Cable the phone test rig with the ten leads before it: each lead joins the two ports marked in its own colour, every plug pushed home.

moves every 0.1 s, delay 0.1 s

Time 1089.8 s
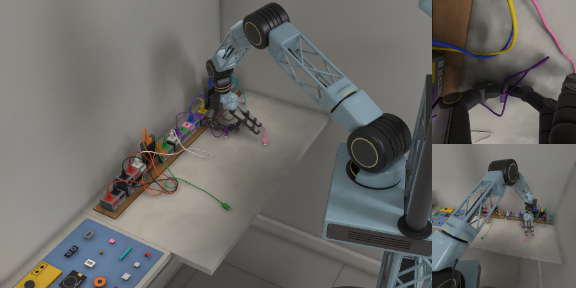C537 R508867746511599489597486480010t500482657i530622659m500515660r470625657e538717680

Rt500504500m500495500
Rm500495500
Rt500503500m500495500
Rt500503500
Rt500499500m500499499
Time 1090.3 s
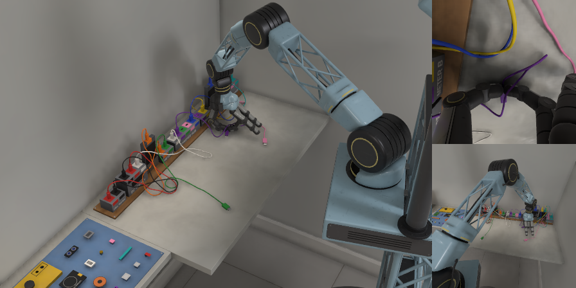C537 R508867746512599489597486480000t500487657i530622659m500508660r470625657e538717680

R500501500t500507496i500500499m500487492r500496503
Rt500515490i500497502m500475482r500493506
R500502500t500520486i500494505m500469474r500492506
Ri500494505m500469475r500492506
Ri500495503r500492506
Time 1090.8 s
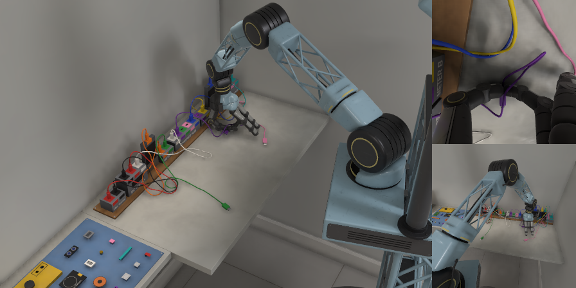C537 R508868746511599489597486480000t500488657i530614666m500507660r470616664e538717680

Ri500496503r500492505
R501498500i500496502r500492505
R501495500t500520487i500494504m500469475r500492505e503496500
R500492500t500519487i500496503m500470476r500492505e504494500
R500489500t500516490i500493504m500474481r500492505
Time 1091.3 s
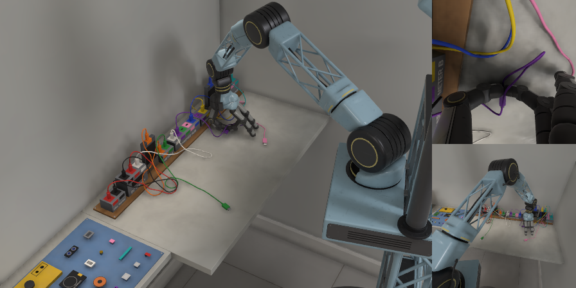C537 R508866746512599489597486480000t500488657i530607671m500507660r470604671e539716680

R500486499t500513492m500478485r500491504
R500484499t500510494i500497502m500483489r500491504
R500484500t500508496i500498501m500486492r500493503
R500486500t500506497i500502498m500490494r500501500
R500492500i500507495r500507497
